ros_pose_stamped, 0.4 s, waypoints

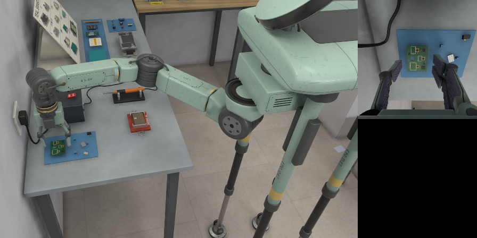R 810 -168 50, 0 0 -100, -100 0 0, 66. Base. Camera 661 719 921, -23 -70 -67, -97 25 6
pose: {position: {x: 0.8105, y: -0.1681, z: 0.0504}, orientation: {x: 0.709, y: -0.706, z: 0.000, w: 0.001}}
gripper: {position: 0.0660}
base: {forward: 0.0000, left: 0.0000, turn_left: 0.000}

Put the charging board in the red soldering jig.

pose: {position: {x: 0.8113, y: -0.1698, z: 0.0265}, orientation: {x: 0.708, y: -0.706, z: 0.000, w: 0.001}}
